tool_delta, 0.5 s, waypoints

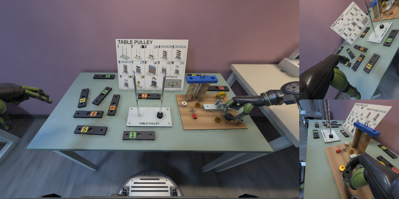R 392 460 300, -34 89 -31, -68 0 73, 24, tips 15 27 124, 24 66 125, 6 65 125, -9 40 61, -21 39 55. L -396 304 214, 0 100 0, -44 0 -90, 96, tips 15 12 123, 24 -105 124, 6 -106 125, -10 -40 66, -21 -39 60. Base. Head 0 49. Camera 518, 0 75 66, 100 0 0

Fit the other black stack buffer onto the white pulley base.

R598571438487500524485t501512497i499491497m500495498r499501496l500501496 L500500500t500500500i499500500m500500500r500501500l501500501 B500500500
